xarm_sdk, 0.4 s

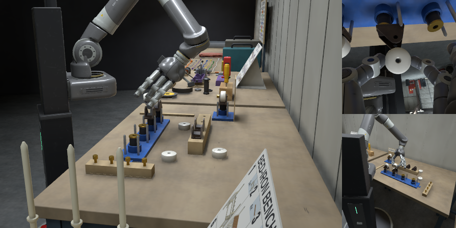R 238 -298 151, -58 24 -78, -54 -83 15, 42, tips 0 -36 175, 30 95 177, 0 30 178, -30 95 176. Base. Camera -207 -1558 443, 37 89 -26, 92 -39 -1
arm.set_servo_cartesian([238.0, -298.4, 150.6, 169.4, 37.4, -39.6])
arm.set_gripper_position(237)
arm.move_thumb(0.0, -35.9, 175.3)
arm.move_index(30.3, 94.5, 176.5)
arm.move_middle(0.0, 29.8, 177.6)
arm.move_ring(-30.3, 95.2, 175.8)
base.move(0.0, 0.0, 0.0)

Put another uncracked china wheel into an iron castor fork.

arm.set_servo_cartesian([238.2, -297.3, 136.2, 168.5, 42.3, -40.2])
arm.set_gripper_position(155)
arm.move_thumb(0.0, -13.9, 168.9)
arm.move_index(30.3, 94.2, 176.7)
arm.move_middle(0.0, -2.7, 165.3)
arm.move_ring(-30.3, 94.9, 176.0)
base.move(0.2, 0.0, 0.0)
